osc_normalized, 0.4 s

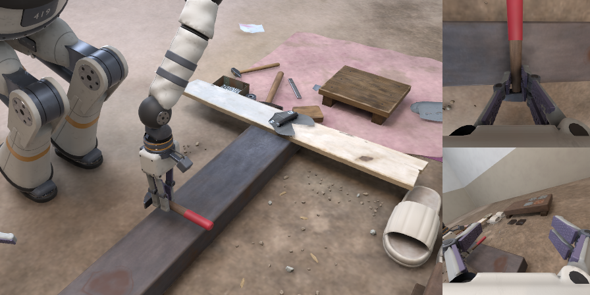R 457 -403 295, 84 54 -7, 48 -80 -35, 120. L 420 3 125, 8 -6 -100, -1 -100 6, 18. Camera 988 -573 908, -45 64 -62, 81 58 0

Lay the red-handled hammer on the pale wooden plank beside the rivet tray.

[0.000, 0.000, 0.000, 0.000, 0.000, 0.000, -1.00, -0.214, 0.483, 0.101, 0.000, 0.000, 0.000, 1.00]
